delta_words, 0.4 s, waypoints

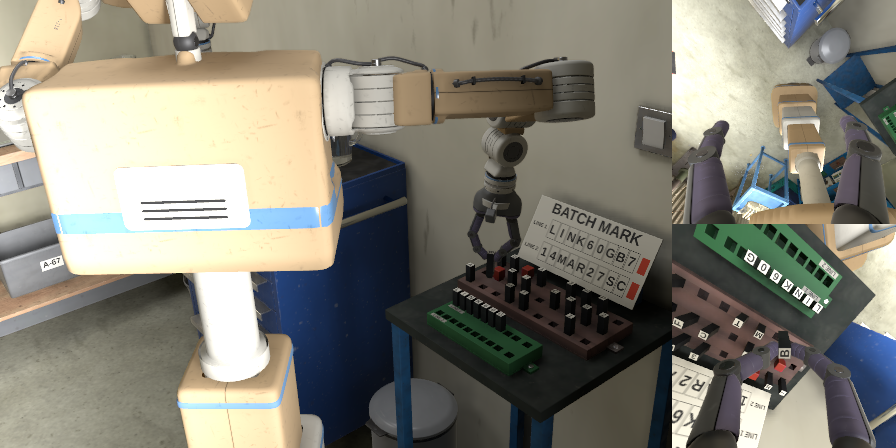R 260 724 1303, -8 100 4, -91 -9 40, 8, tips 0 -12 145, 0 12 146. L -307 471 1490, 0 100 0, 100 0 -9, 126, tips 0 75 146, 0 -74 147. Base. Camera 859, -3 44 90, 100 8 0

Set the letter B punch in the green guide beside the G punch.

R right 6 near 80 tipnear 1 ccw 34 tipright 1 close 8t500520490i500471484 L right 0 B500500500
